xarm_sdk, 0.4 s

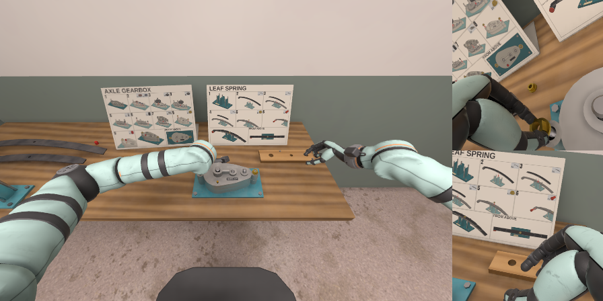R 465 -277 192, 11 63 -77, 98 -18 0, 15, tips 13 20 104, 13 59 105, 5 36 62. L 484 103 103, 0 0 -100, -88 -47 0, 4, tips 14 -28 105, 13 -52 105, 6 -38 53. Base. Head 0 41. Camera 122 -1 589, 69 0 -72, 0 -100 0
right.set_servo_cartesian([465.5, -277.4, 191.8, -179.9, -39.9, 79.7])
right.set_gripper_position(155)
right.move_thumb(12.6, 20.2, 104.3)
right.move_index(12.6, 58.7, 105.1)
right.move_middle(5.3, 36.4, 62.4)
left.set_servo_cartesian([483.9, 103.4, 103.0, 179.9, 0.1, -62.1])
left.set_gripper_position(46)
left.move_thumb(14.1, -27.6, 104.6)
left.move_index(12.9, -51.6, 105.0)
left.move_middle(5.6, -37.6, 52.9)
base.move(0.0, 0.0, 0.0)
head.move(0.0, 41.4)

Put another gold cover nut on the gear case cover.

right.set_servo_cartesian([465.5, -277.4, 191.8, -179.9, -39.8, 79.7])
right.set_gripper_position(156)
right.move_thumb(12.7, 20.6, 104.3)
right.move_index(12.5, 59.1, 104.6)
right.move_middle(5.3, 36.5, 62.6)
left.set_servo_cartesian([483.7, 103.5, 90.2, 179.9, 0.1, -62.1])
left.set_gripper_position(0)
left.move_thumb(13.9, -42.6, 99.7)
left.move_index(15.8, -37.3, 100.2)
